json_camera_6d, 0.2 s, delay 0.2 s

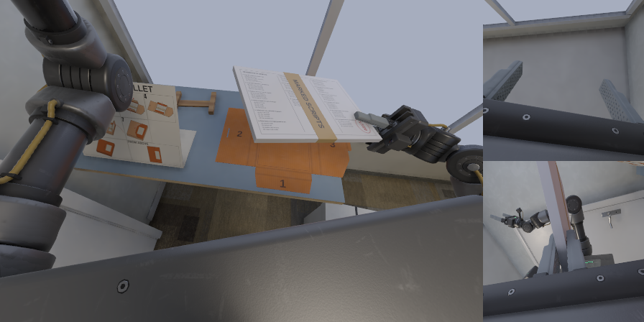R 267 -94 413, -96 -25 -13, -26 54 80, 11. L -178 -436 -51, 13 -90 -43, -97 -3 -24, 110. Base. Camera 625, 0 -51 -86
{"right": {"position": [0.267, -0.094, 0.413], "rotation": [0.133, -0.803, 0.580, -0.256, 0.538, 0.803], "gripper": 0.011}, "left": {"position": [-0.178, -0.436, -0.051], "rotation": [-0.198, -0.445, 0.874, -0.972, -0.028, -0.235], "gripper": 0.110}, "base": [0.000, 0.000, 0.000]}

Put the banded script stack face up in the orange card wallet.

{"right": {"position": [0.267, -0.093, 0.410], "rotation": [0.132, -0.804, 0.579, -0.278, 0.531, 0.800], "gripper": 0.000}, "left": {"position": [-0.177, -0.434, -0.053], "rotation": [-0.198, -0.446, 0.873, -0.972, -0.028, -0.235], "gripper": 0.110}, "base": [0.000, 0.000, -0.195]}
